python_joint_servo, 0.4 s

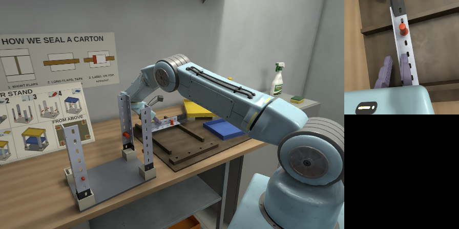R joints 8 69 -9 57 -62 83 -84, 671 -262 58, -28 -65 -71, -92 39 1, 21. Torso joints 579. Base. Camera 90 480 480, 52 -77 -38, -83 -56 -1
arm.servo_j([0.139, 1.204, -0.150, 0.993, -1.091, 1.444, -1.469])
arm.gripper.move(0.021)
torso.move(0.579)
base.move(0.000, 0.000, 0.000)

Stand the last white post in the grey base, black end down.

arm.servo_j([0.141, 1.227, -0.150, 0.968, -1.089, 1.446, -1.470])
